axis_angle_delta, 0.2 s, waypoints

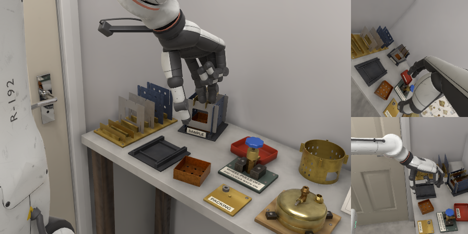R 567 181 181, 9 -29 -95, 96 29 0, 97, tips 21 7 177, 33 126 178, 9 126 178, -14 57 94, -31 56 85. Base. Camera -27 -287 523, 67 59 -45, 68 -73 5

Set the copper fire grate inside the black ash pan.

position: 0.0 0.0 -2.1; rotation: -0.19 0.89 -0.42 0.1; gripper: 9.7; thumb: 0.0 0.0 0.0; index: 0.0 0.0 0.0; middle: 0.0 0.0 0.0; ring: 0.0 0.1 0.0; little: 0.0 0.0 0.0
